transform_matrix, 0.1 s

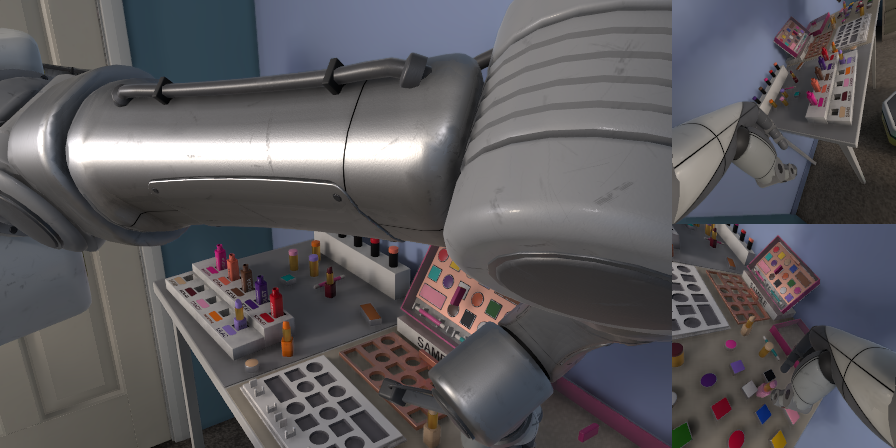R 386 -436 90, 0 0 -100, 97 25 0, 16, tips 15 28 134, 16 74 135, 7 47 80, -11 43 71. L 524 500 162, 0 0 -100, -56 83 0, 14, tips 15 -29 135, 17 -73 135, 7 -47 80, -11 -43 71. Camera -79 -683 614, 64 66 -39, 71 -71 -3
right matrix: -0.249 0.968 -0.003 0.386 0.968 0.249 0.005 -0.436 0.005 -0.001 -1.000 0.090; gripper: 0.016; thumb: 0.015 0.028 0.134; index: 0.016 0.074 0.135; middle: 0.007 0.047 0.080; ring: -0.011 0.043 0.071
left matrix: -0.831 -0.556 -0.003 0.524 -0.556 0.831 0.003 0.500 0.001 0.004 -1.000 0.162; gripper: 0.014; thumb: 0.015 -0.029 0.135; index: 0.017 -0.073 0.135; middle: 0.007 -0.047 0.080; ring: -0.011 -0.043 0.071

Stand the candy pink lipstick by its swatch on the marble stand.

right matrix: -0.248 0.969 -0.003 0.386 0.969 0.248 0.001 -0.437 0.002 -0.003 -1.000 0.087; index: 0.017 0.074 0.135
left matrix: -0.831 -0.556 -0.003 0.524 -0.556 0.831 0.002 0.500 0.001 0.003 -1.000 0.162; index: 0.016 -0.073 0.135
